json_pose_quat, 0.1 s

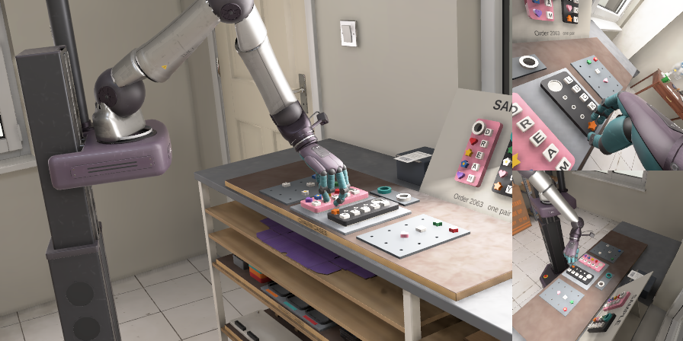R 523 -72 79, 0 0 -100, 58 -81 0, 21, tips 15 28 124, 23 64 125, 6 65 126, -10 39 62, -21 40 57. Base. Camera 145 -1604 639, 12 95 -29, 98 -16 -10
{"arm": {"position": [0.523, -0.072, 0.079], "rotation": [0.000, 0.953, 0.304, 0.001], "gripper": 0.021, "thumb": [0.015, 0.028, 0.124], "index": [0.023, 0.064, 0.125], "middle": [0.006, 0.065, 0.126], "ring": [-0.010, 0.039, 0.062], "little": [-0.021, 0.040, 0.057]}, "base": [0.000, 0.000, 0.000]}

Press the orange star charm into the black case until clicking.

{"arm": {"position": [0.523, -0.072, 0.078], "ring": [-0.010, 0.039, 0.064], "little": [-0.021, 0.039, 0.060]}}
